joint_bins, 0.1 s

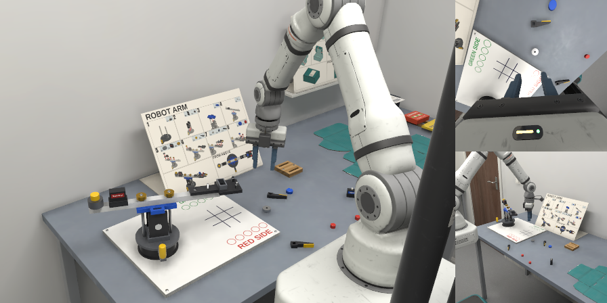R joints 17 35 109 1 36 33, 547 -145 181, 0 1 -100, -77 -63 -1, 41. Torso joints 582. Base. Camera -296 705 827, 68 -57 -45, -63 -77 2

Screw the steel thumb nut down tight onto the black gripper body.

130 137 127 128 118 104 94 128 128 128 128
